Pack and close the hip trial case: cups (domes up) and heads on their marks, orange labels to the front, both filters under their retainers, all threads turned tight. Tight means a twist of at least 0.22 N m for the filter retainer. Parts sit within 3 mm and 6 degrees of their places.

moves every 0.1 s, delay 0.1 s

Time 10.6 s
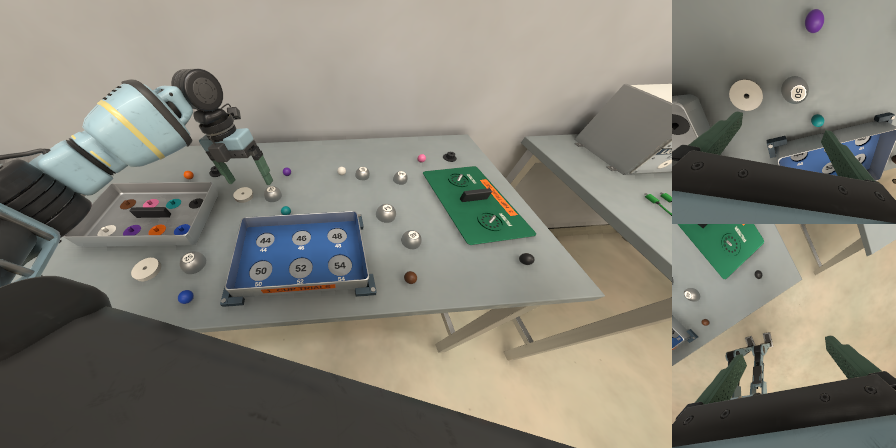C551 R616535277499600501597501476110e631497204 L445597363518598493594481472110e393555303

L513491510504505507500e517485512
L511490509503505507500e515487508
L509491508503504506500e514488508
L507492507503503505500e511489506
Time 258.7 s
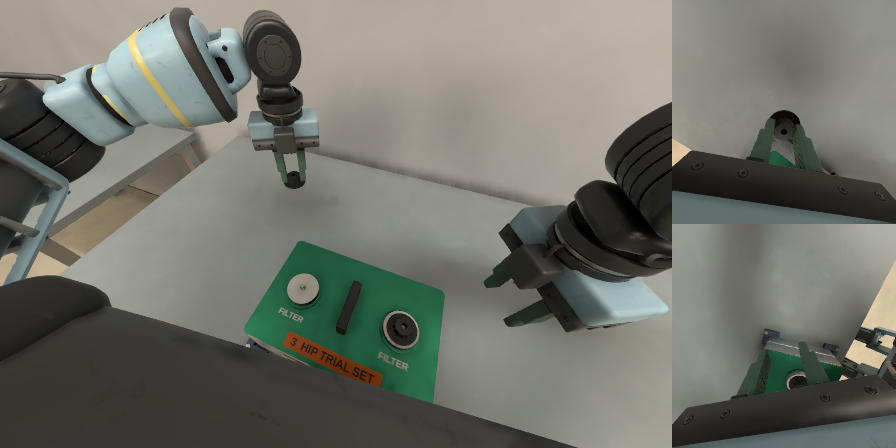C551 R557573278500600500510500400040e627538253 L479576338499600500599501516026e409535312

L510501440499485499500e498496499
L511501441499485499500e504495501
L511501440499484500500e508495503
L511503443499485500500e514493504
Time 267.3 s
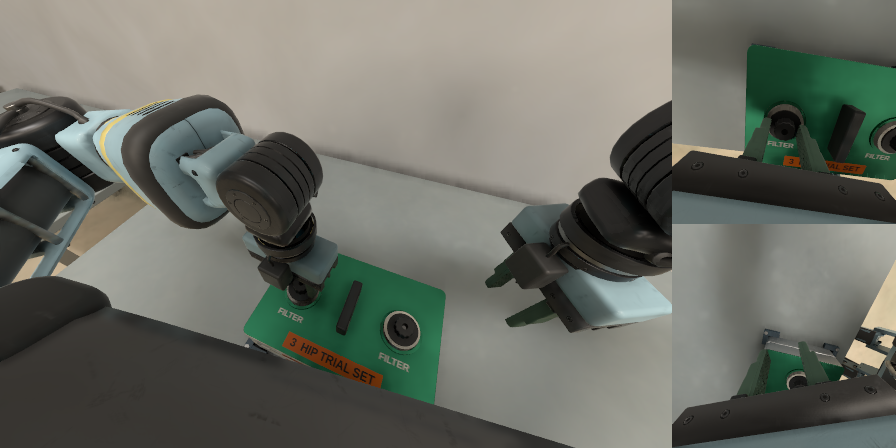C551 R557572277500600500510500400040e627538252 L486588288499600499593500464036e414539313

L500500500500448500500
L500500499500447500500
L500500500500451500500
L500500500500470500500
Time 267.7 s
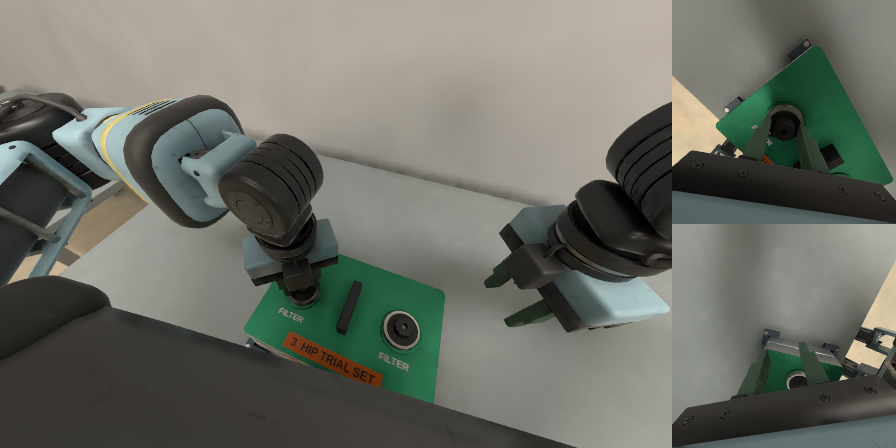C551 R557573278500600500510500401040e627538252 L486588288499600499591501540036e414538313

L500500500500490500500e499496500
hold
L500500500500500500464
hold
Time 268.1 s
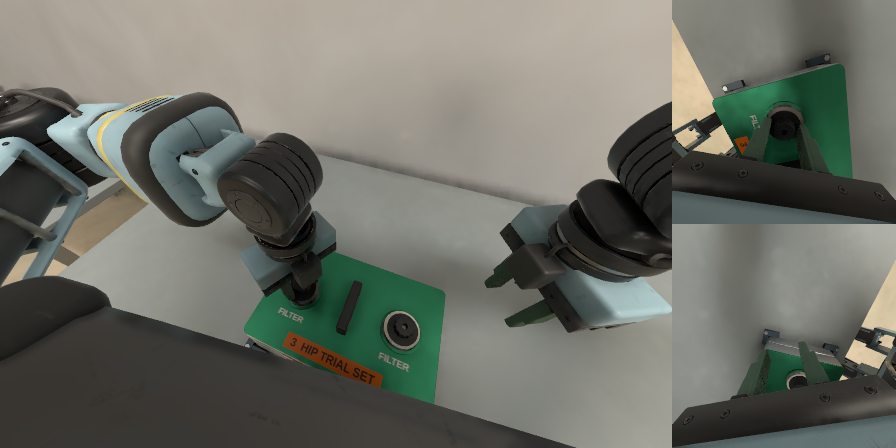C551 R557573278500600500510500400040e627538252 L486588288500600498577501563036e413537313

hold
hold
L500500500500504500500
L500500500500522500500
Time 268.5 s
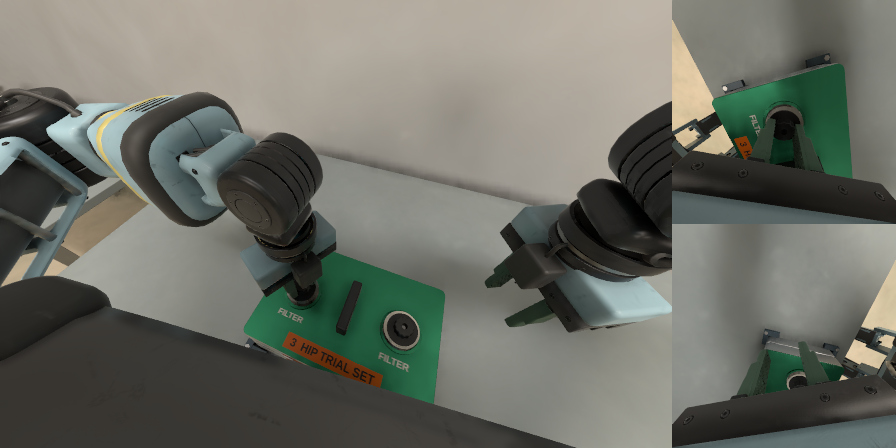C551 R557573278500600500510500400040e627538252 L486588288500600498577501564025e413537313

L500500500500541500500
L500500500500550500500
L500500500500552499500
L500500500500552499500e498502500
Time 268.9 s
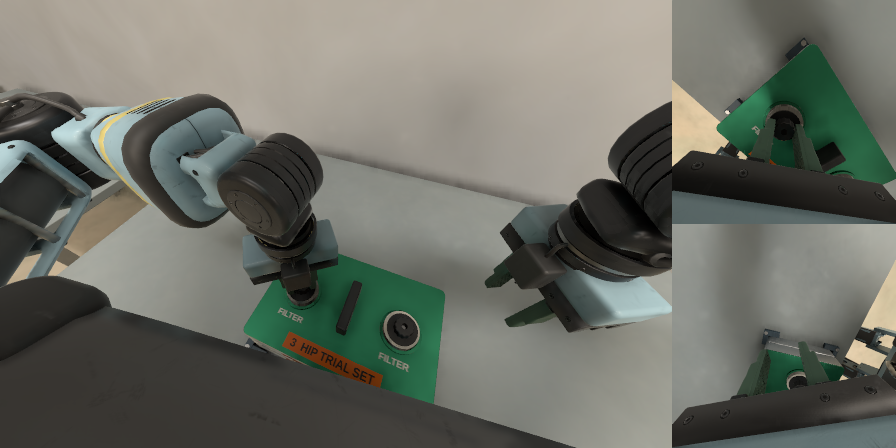C551 R557573278500600500510500400040e627538252 L486588288499600499598501517025e414538313

L500500500500552500500
L500500500499552500500
L500500500499552500500
L500500500500552499500e499501499
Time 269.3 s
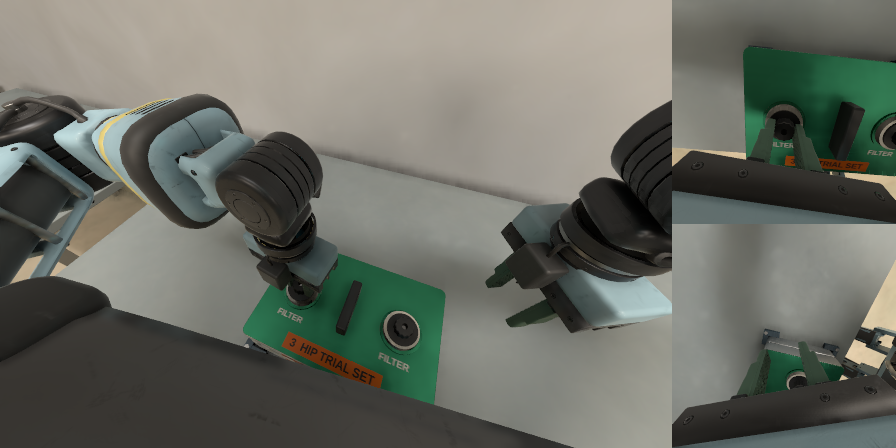C551 R557572277500600500510500400040e627537252 L486588288499600499582500442025e414539313

L500500500499553499500
L500500500499552500500
L500500499499553500500
L500500499499552500500
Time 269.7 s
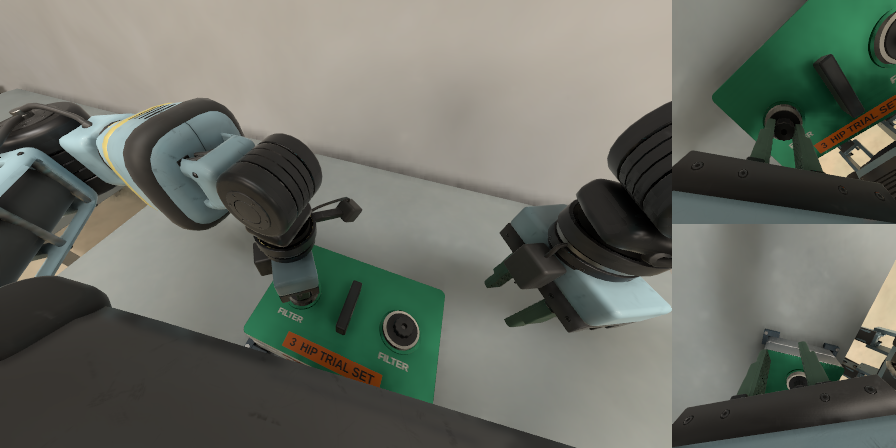C551 R557573278500600500510500400040e627538252 L486588288500600499517499402025e414541313

L500500499499553500500e500501500
L500500500499552500500
L500500500499552500500
L500500500499552500500
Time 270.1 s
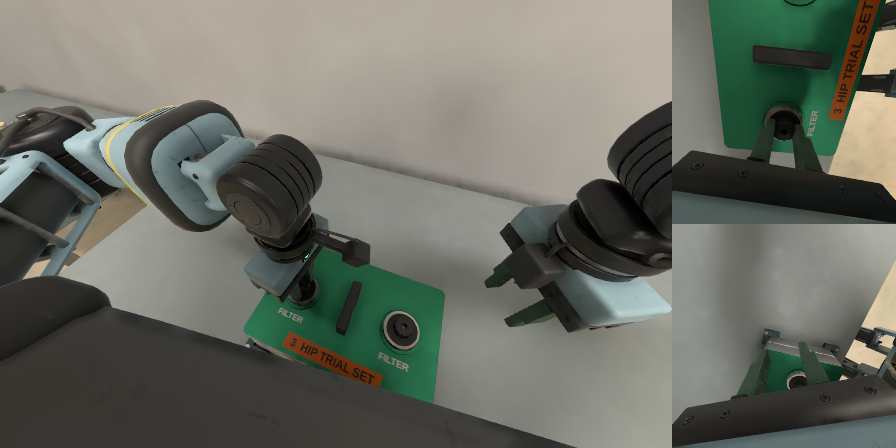C551 R557573278500600500510500400040e627538252 L486589288500600499443499418025e414542313

L500500500500552500500
L500500500500552500500e501500500
L500500500500552500500
L500500500500552500500
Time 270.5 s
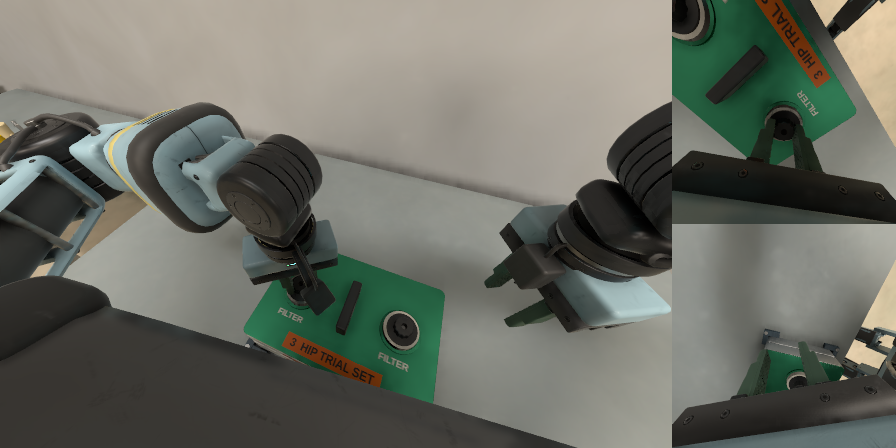C551 R557573278500600500510500400040e627538252 L486589288500600499401500483025e414544313

L500500500499553500500
L500500500499553500500
L500500499500552500500e499500501
L500500499500552499500
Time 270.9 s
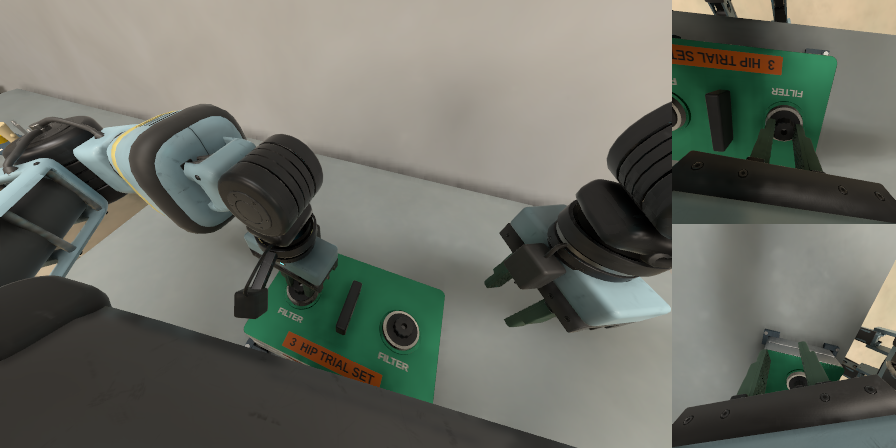C551 R557573278500600500510500400040e627538252 L486589288499600499418500558025e414545313

L500500500499552499500
L500500500499553500500
L500500500499549500500
L500500500499531500500e499499500
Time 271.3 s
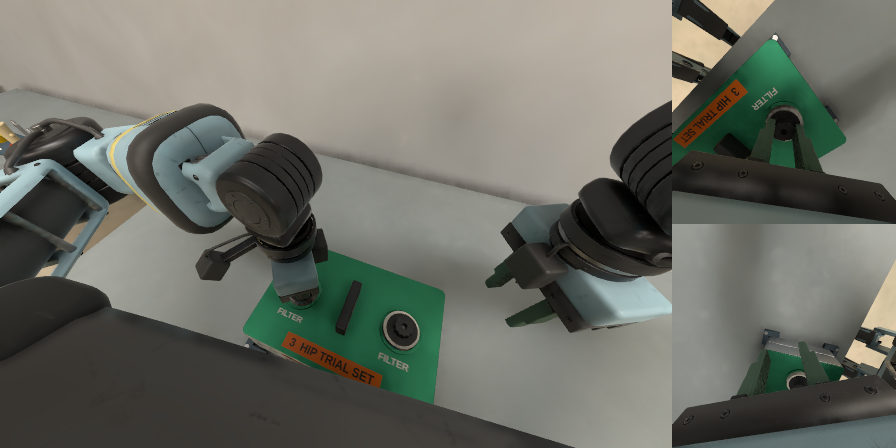C551 R557572277500600500510500400040e627538252 L486588288500600499483501598025e415546313

hold
hold
hold
L500500500499500500511
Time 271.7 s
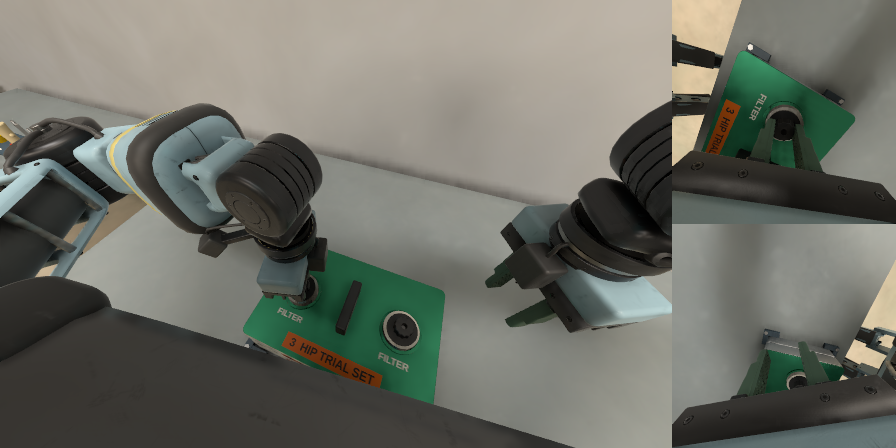C551 R557572277500600500510500400040e627538252 L486588288500600499510501599025e414545313

hold
hold
hold
L500500499500488500500
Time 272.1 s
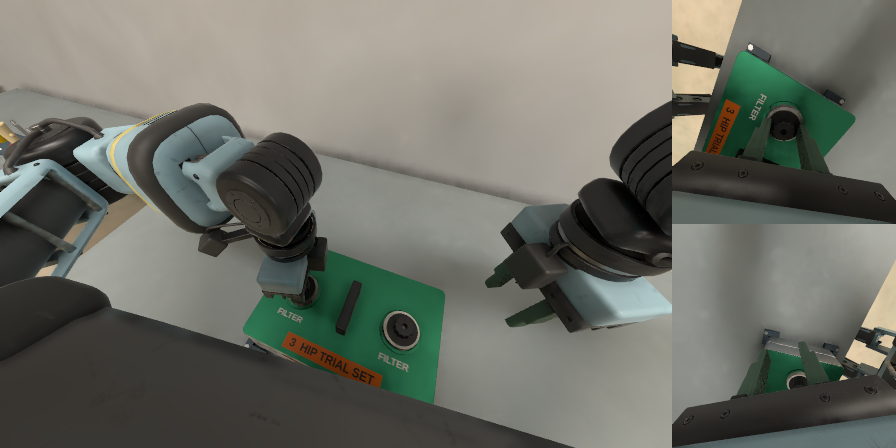C551 R557572277500600500510500400040e627538252 L486588288500600498510502599036e414545313

L500500499500467500500
L500500500500453500500
L500500500500448500500
L500500500500448501500
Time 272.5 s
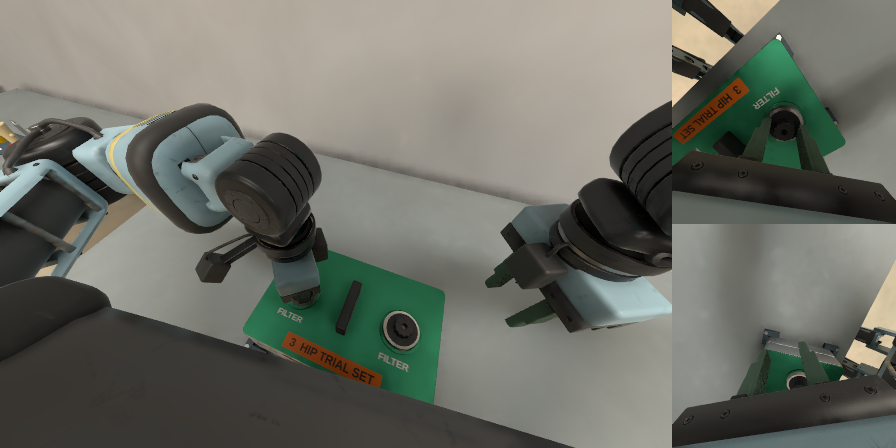C551 R557572277500600500510500400040e627538252 L486588288500600498460502592036e414545313

L500500500500448501500e500495500
L500500500501448500500
L500500500501448500500
L500501500500448500500
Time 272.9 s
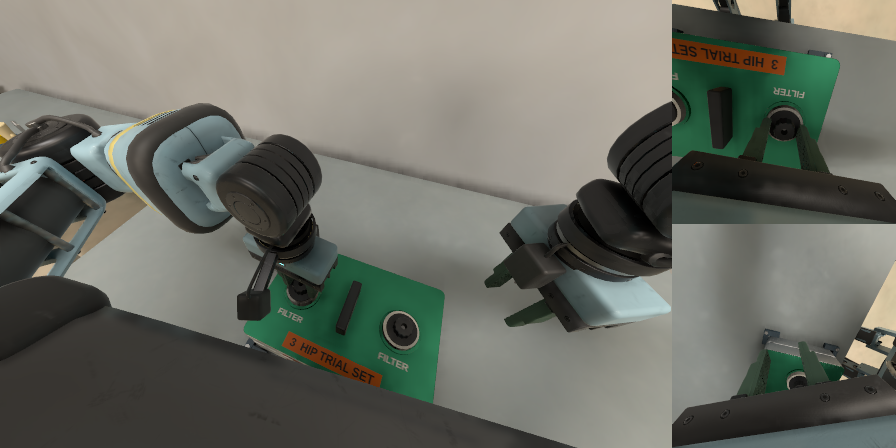C551 R557573278500600500510500400040e627538252 L486589288500600499407500536036e414544313

L500500500500448500500e500496500
L500500500500448501500
L500500500500447501500
L500500500500447500500
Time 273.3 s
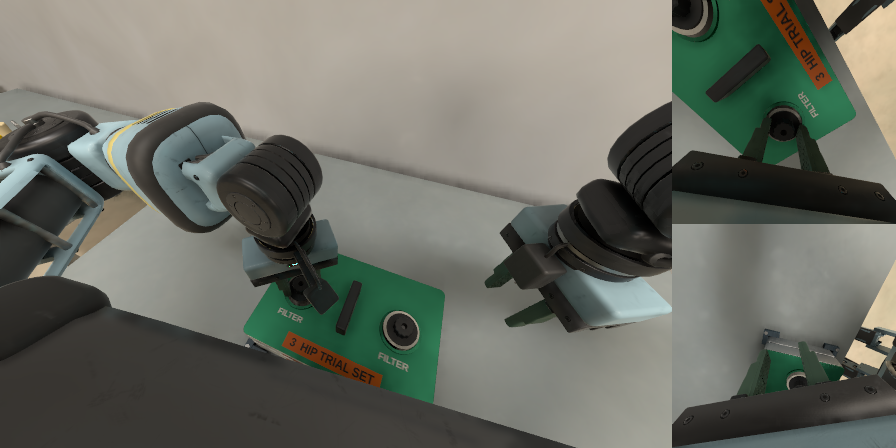C551 R557573278500600500510500400040e627538252 L486589288499600499408499460036e414543313

L500500500500448500500e498495500
L500500500500448500500
L500500500500448500500
L500500500500448500500
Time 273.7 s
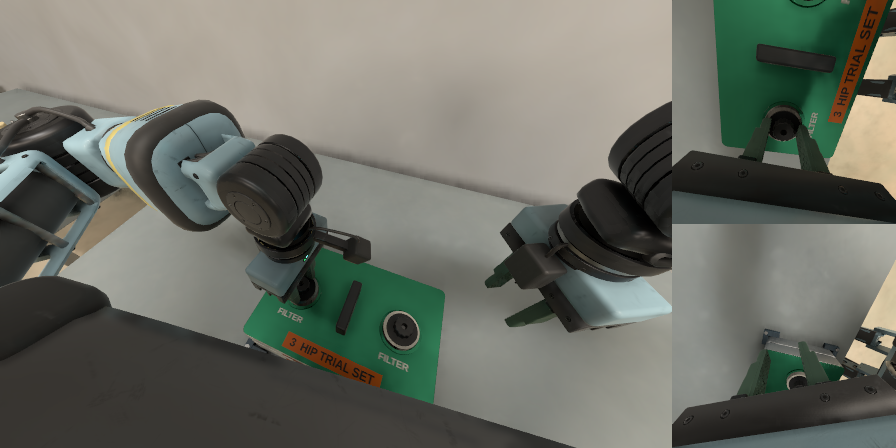C551 R557573278500600500510500400040e627538252 L486589288500600499463499407036e414542313

L500500500500447500500
L500500500500448500500e499495500
L500500500500448501500
L500499500500447501500
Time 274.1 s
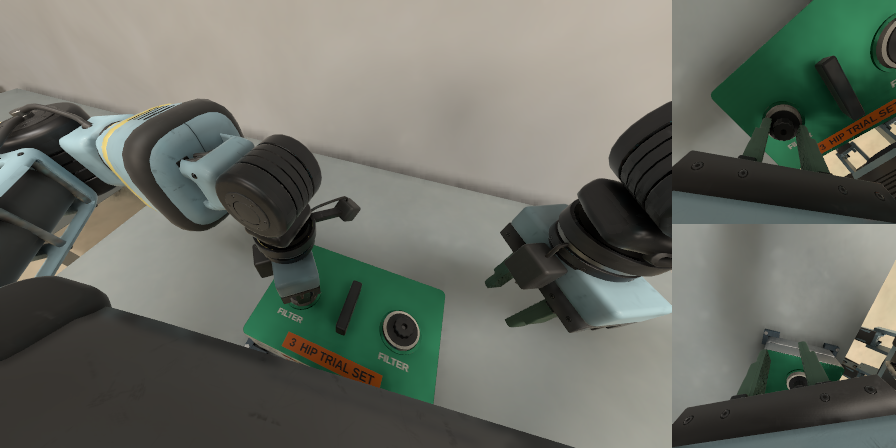C551 R557573277500600500510500400040e627538252 L486588288500600499540499408036e414541313

L500500500500447500500
L500500500500448500500
L500500500500448500500e498496500
L500500500500448500500
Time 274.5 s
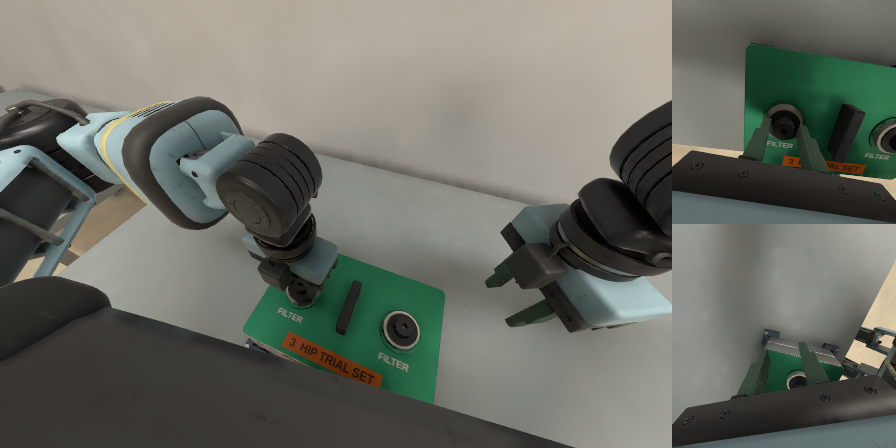C551 R557572277500600500510500400040e627538252 L486588287500600498593500464036e414540313

L500500500500448500500
L500500500500448500500
L500500500500448500500e500493499
L500500500500460500500
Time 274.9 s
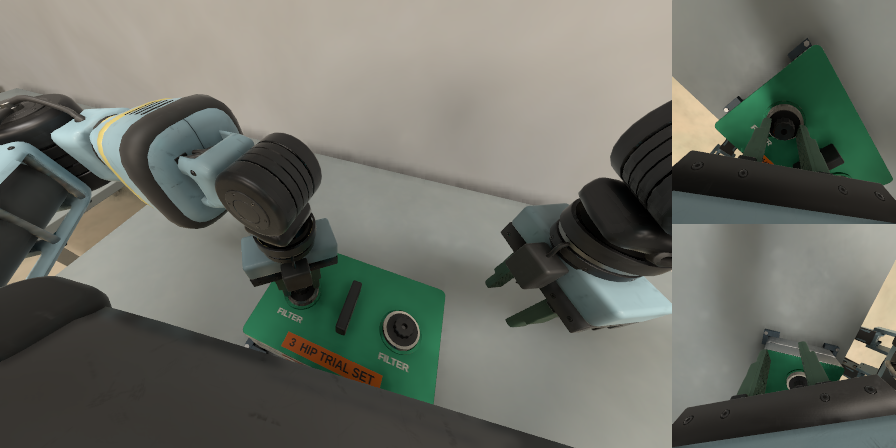C551 R557572277500600500510500400040e627537252 L486588287500600498595500531036e413539313

L500500500500480500500
hold
hold
L500500500500500500464
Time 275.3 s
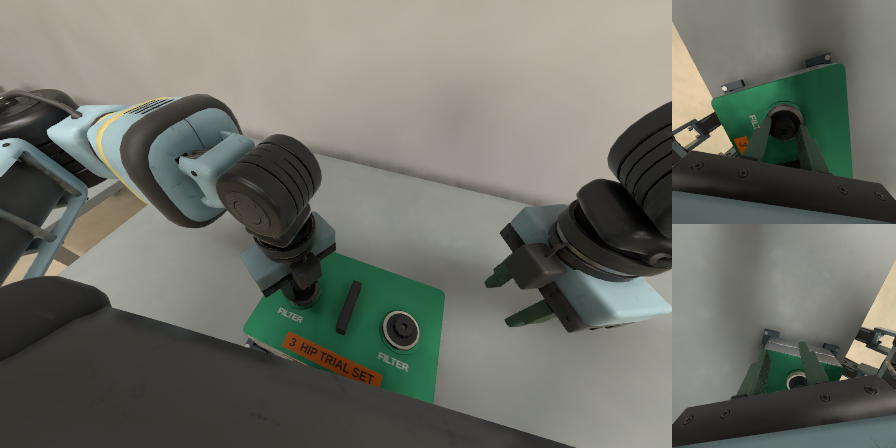C551 R557573278500600500510500401040e627538252 L486589288500600498577501563036e413537313

hold
hold
hold
L500500500500512500500
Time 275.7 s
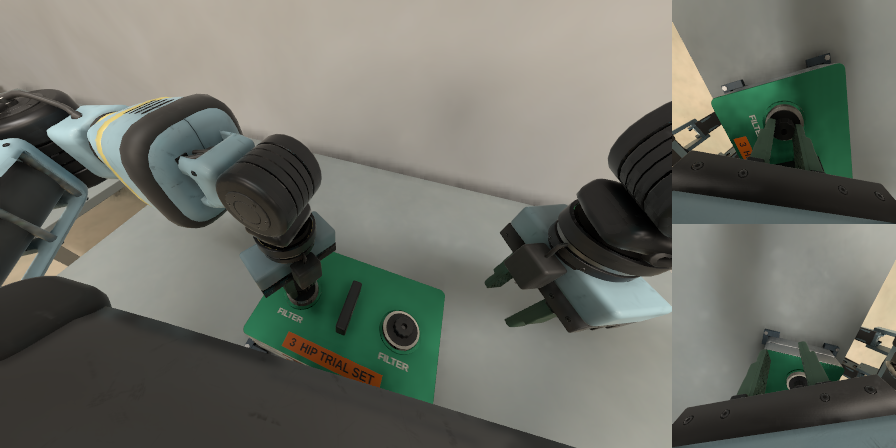C551 R557573278500600500510500400040e627538252 L486589288500600498577501564025e413537313

L500500500500533500500
L500500500500548500500
L500500500500551500500
L500500500500552500500
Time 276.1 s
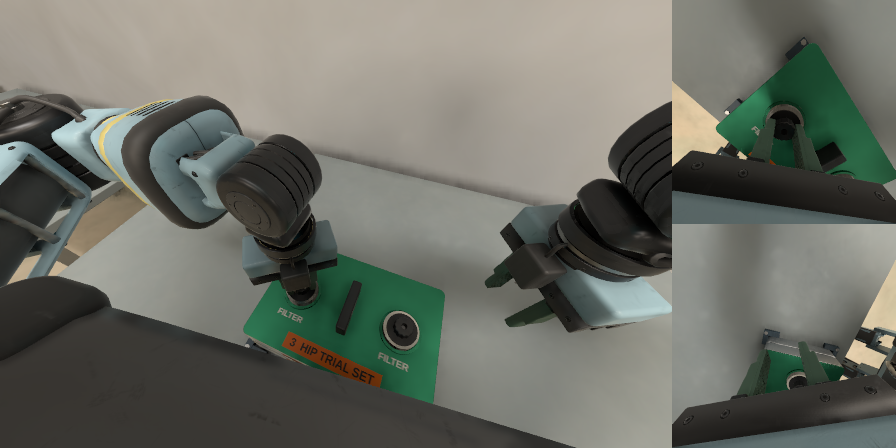C551 R557573278500600500510500400040e627538252 L486589288500600499599500517025e413539313

L500500500500553500500e501500500
L500500500500552500500
L500500500500552500500
L500500500500552500500
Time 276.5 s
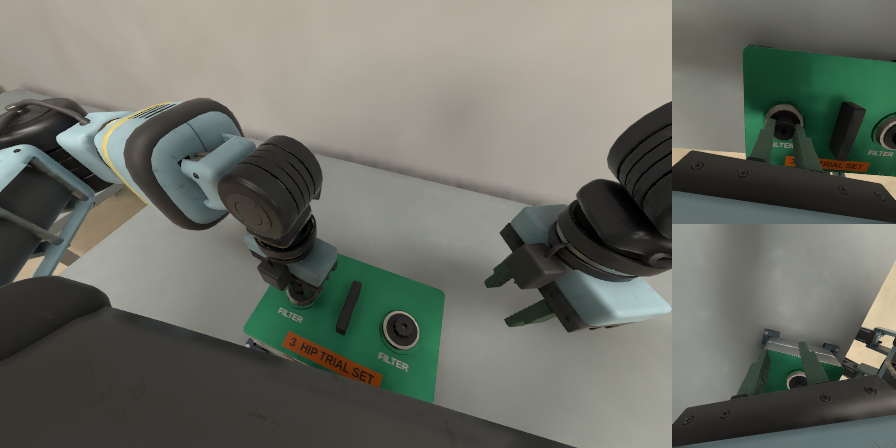C551 R557573278500600500510500400040e627538252 L486589288500600499582500443025e414540313

L501500500500553500500
L501500500499552500500
L500500500499552500500e499501500
L500500500499552499500
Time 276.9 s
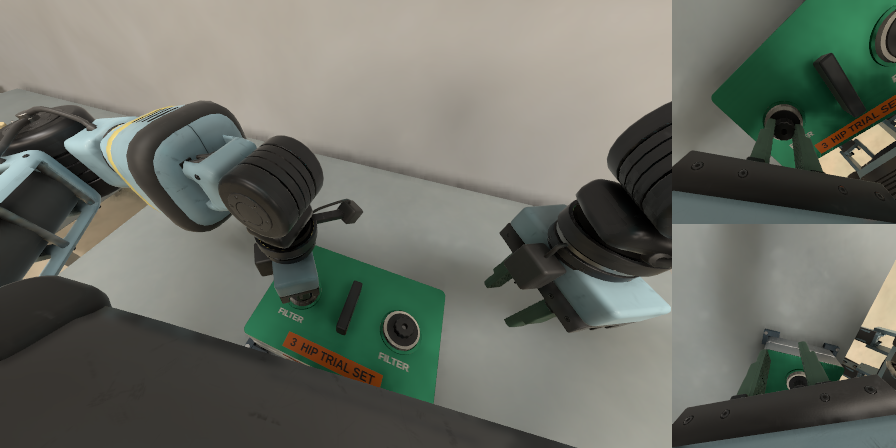C551 R557573278500600500510500400040e627538252 L486589288499600499517499401025e414542314

L500500500499552500500
L500500500499553500500
L500500499499553500500e501501500
L500500499499552500500
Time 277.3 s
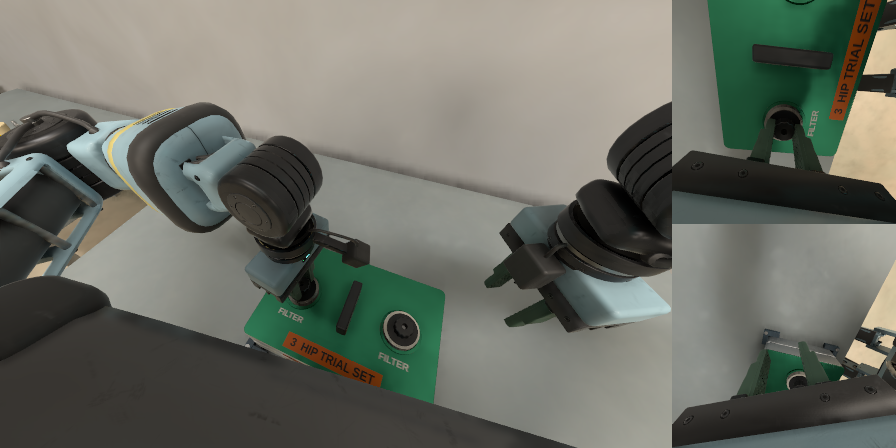C551 R557573278500600500510500400040e627538252 L486589288500600499442499418025e414543313

L500500499499553500500
L500500500499552500500
L500500500499552500500e500501500
L500500500500552500500
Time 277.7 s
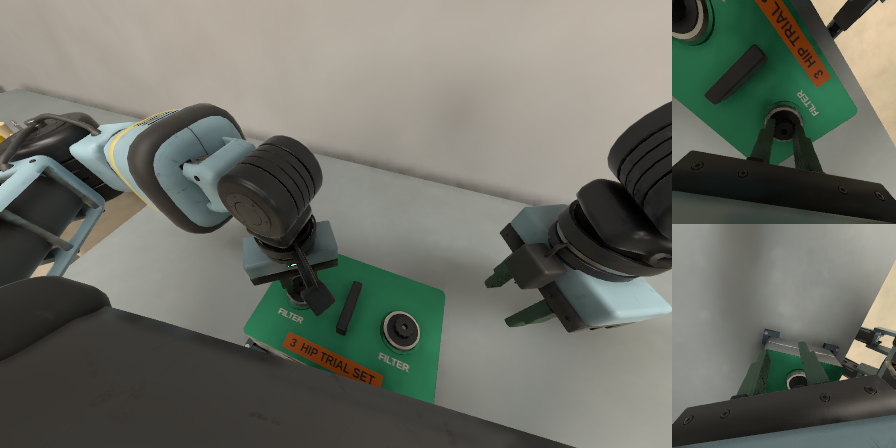C551 R557573278500600500510500400040e627538252 L486589288500600499401500483025e414544313

L500500500500553500500
L500500500499552500500
L499500500499552500500
L499500500500552500500e499500500
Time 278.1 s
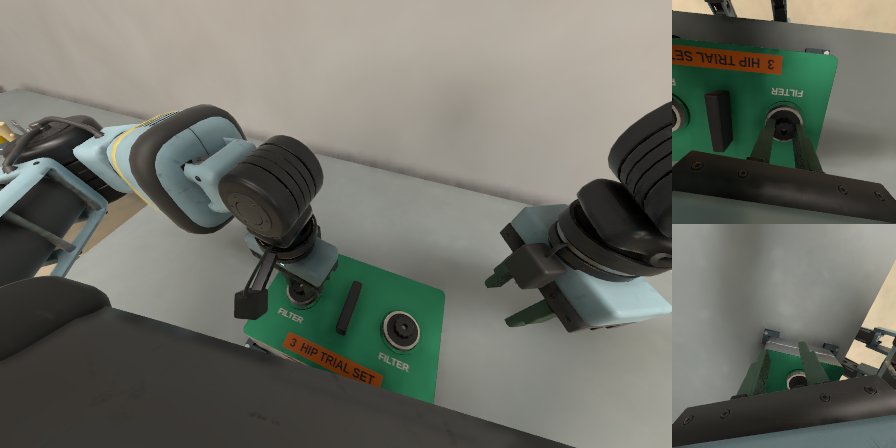C551 R557573278500600500510500400040e627538252 L486589288500600499419500558025e414545313

L500500500499552500500
L500500500499553500500
L500500499499553499500
L500500499499540499500
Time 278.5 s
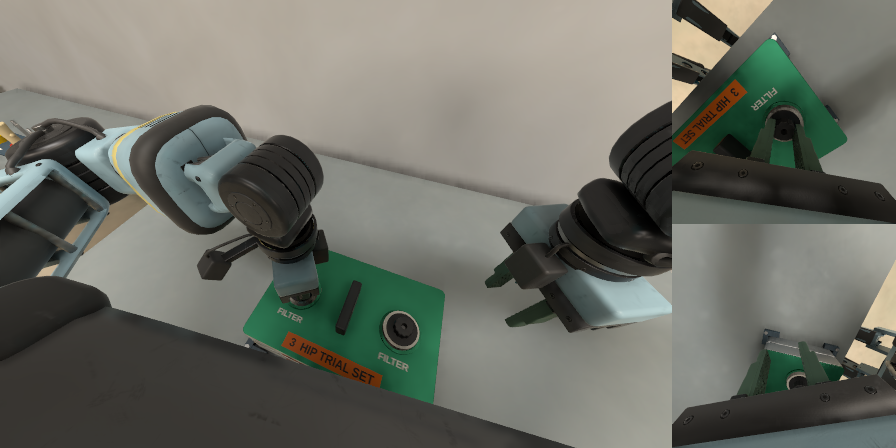C551 R557573277500600500510500400040e627538252 L486589288499600499483501599025e415546313

L500500500499520500500e499498500
hold
hold
hold
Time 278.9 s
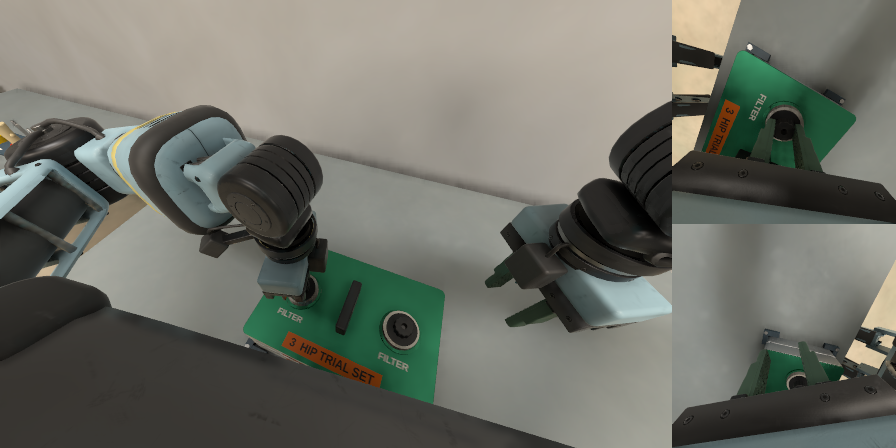C551 R557573278500600500510500400040e627538252 L486589288500600499511501599025e414546313

L500500500500500500511
hold
hold
hold
L500500500499488500500
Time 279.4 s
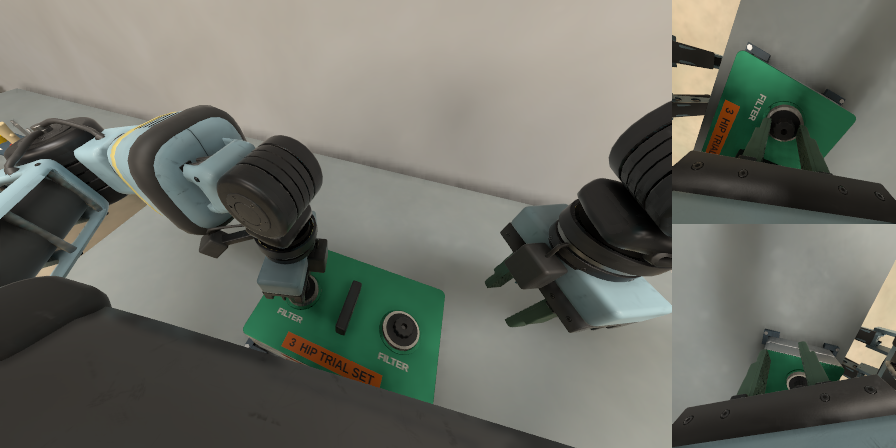C551 R557573277500600500510500400040e627538252 L486589288500600499511501599036e414545313

L500500500500467500500
L500500500500453500500
L500500500500449500500
L500500500500448500500e499496500
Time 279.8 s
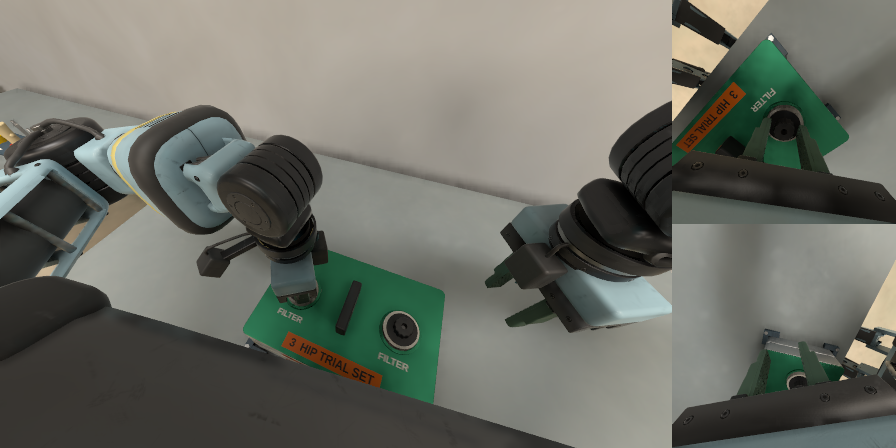C551 R557573277500600500510500400040e627538252 L486589288500600499470501595036e414546313

L500500500500448500500
L500500500500448501500
L500500499500448501500
L500500500500448501500
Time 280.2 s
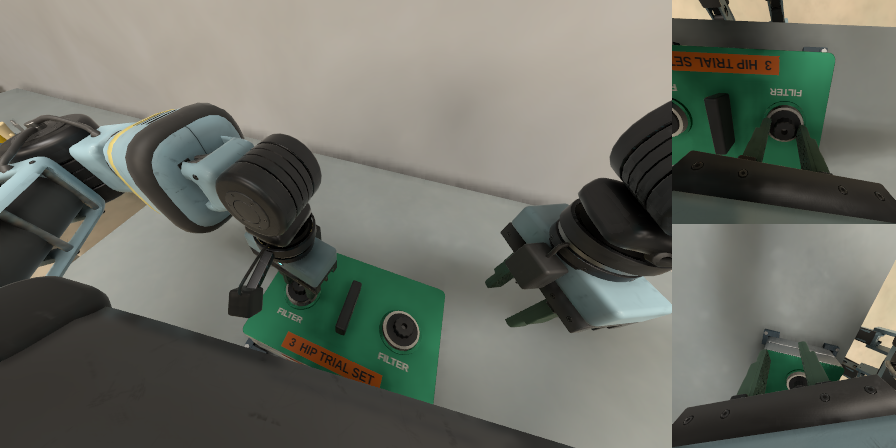C551 R557572277500600500510500400040e627538252 L486589288500600498411501546036e414544313

L500500500500448500500e498496500
L500500500500448500500
L500500500500448500500
L500500500500448500500
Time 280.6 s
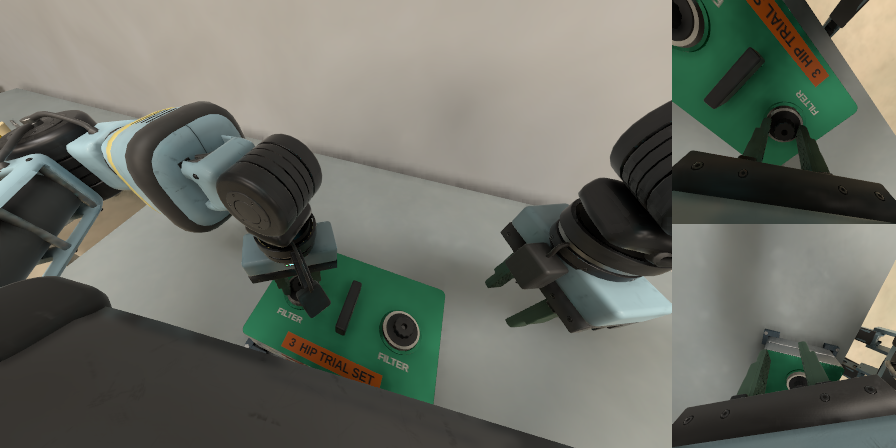C551 R557572277500600500510500400040e627537252 L486588288500600498405499469036e414543313

L500500500500447501500
L500500500500448501500e500494500
L500500500500448500500
L500500500500448500500
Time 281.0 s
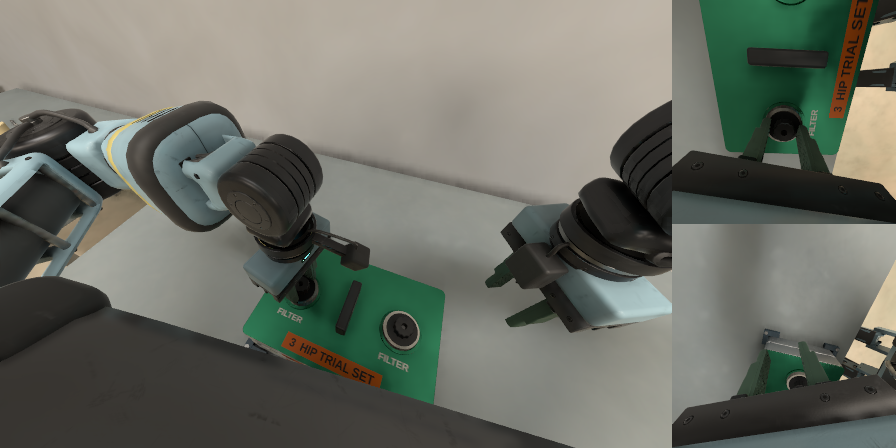C551 R557573277500600500510500400040e627538252 L486589288500600498454498411036e414542313

L499501500500449501500
L500500500500448501500
L500500500500448500500e501495499
L500500500500459500500
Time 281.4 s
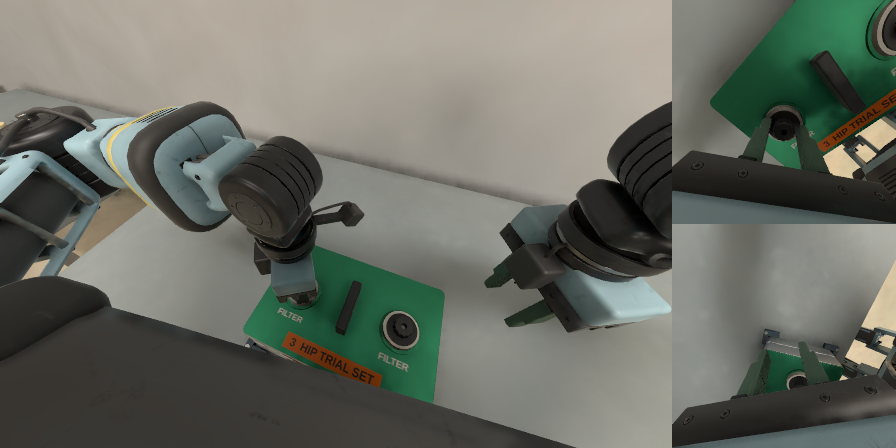C551 R557573278500600500510500400040e627538252 L486589288499600498530499405036e414542313

L500500500500480500500
L500500500
hold
L500500500500501500464
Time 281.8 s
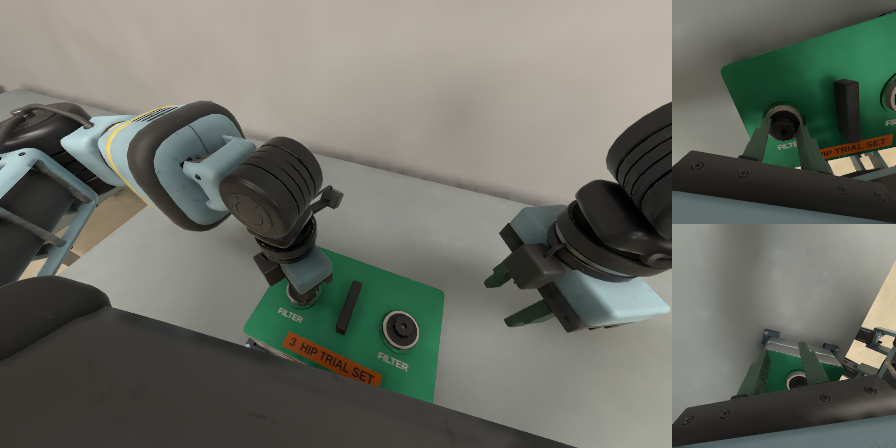C551 R557573278500600500510500400040e627538252 L486589288500600498563499423036e414541313

hold
L500500500
hold
hold
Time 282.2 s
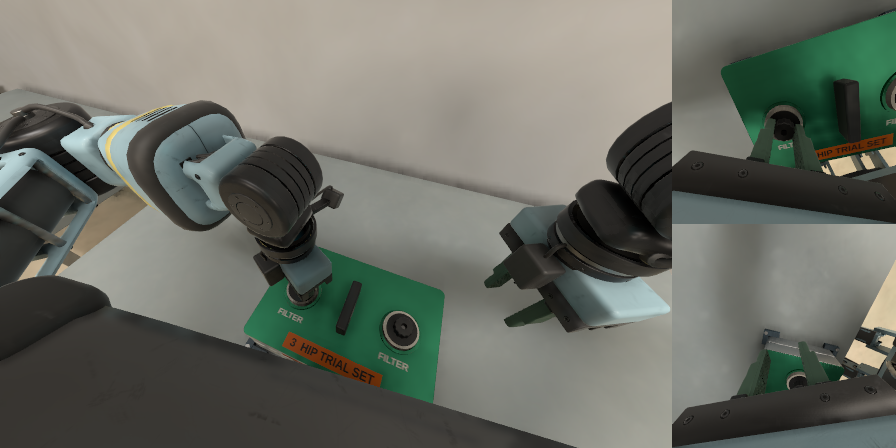C551 R557573278500600500510500400040e627538252 L486589288500600498563499422025e414541313

hold
L500500500500511500500
L500500500500529500500
L500500500500542500500
L500500500500546499500
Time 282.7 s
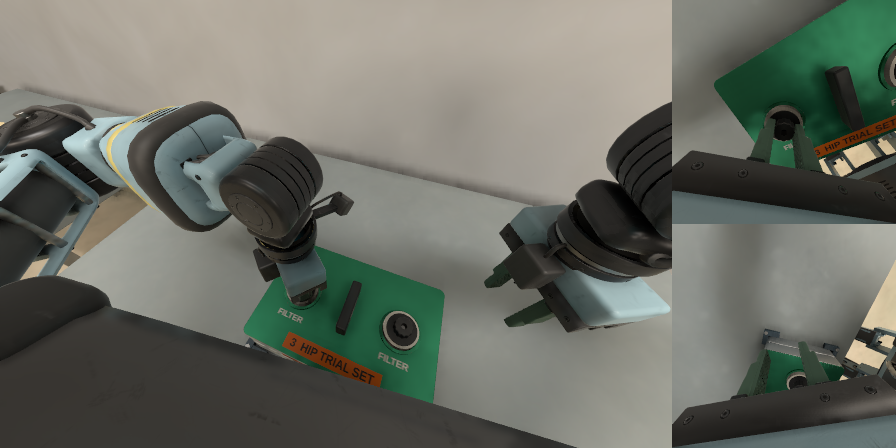C551 R557573278500600500510500400040e627538252 L486589288499600499539499408025e414541313

L500500500500547499500
L500500500500548500500e499500501
L500500500500547500500
L500500500500546500500
